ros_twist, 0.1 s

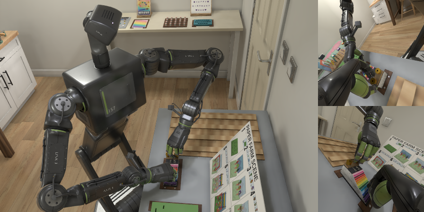R 330 32 42, -2 40 -92, 41 84 36, 0, tips 21 44 80, 17 48 125, 6 44 74, -10 40 66, -22 38 60. L 277 130 78, 1 0 -100, -9 100 0, 26, tips 15 -26 124, 23 -67 125, 7 -67 125, -10 -40 66, -21 -39 60. Base. Camera 914 -488 1069, -59 51 -63, 69 72 -7

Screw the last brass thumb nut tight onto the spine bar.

right_twist: {linear: {x: 0.000, y: 0.000, z: 0.000}, angular: {x: 0.00, y: 0.00, z: 0.00}}
right_gripper: {position: 0.000}
right_thumb: {thumb_x: 0.000, thumb_y: 0.000, thumb_z: 0.000}
right_index: {index_x: 0.000, index_y: 0.000, index_z: 0.000}
right_middle: {middle_x: 0.000, middle_y: 0.000, middle_z: 0.000}
right_ring: {ring_x: 0.000, ring_y: 0.000, ring_z: 0.000}
right_little: {little_x: 0.000, little_y: 0.000, little_z: 0.000}
left_twist: {linear: {x: -0.004, y: 0.004, z: -0.028}, angular: {x: 0.02, y: 0.04, z: 0.21}}
left_gripper: {position: 0.026}
left_thumb: {thumb_x: 0.000, thumb_y: 0.000, thumb_z: 0.000}
left_index: {index_x: 0.000, index_y: 0.000, index_z: 0.000}
left_middle: {middle_x: 0.000, middle_y: 0.000, middle_z: 0.000}
left_ring: {ring_x: 0.000, ring_y: 0.000, ring_z: 0.000}
left_little: {little_x: 0.000, little_y: 0.000, little_z: 0.000}
cmd_vel: {linear: {x: 0.000, y: 0.000}, angular: {z: 0.00}}
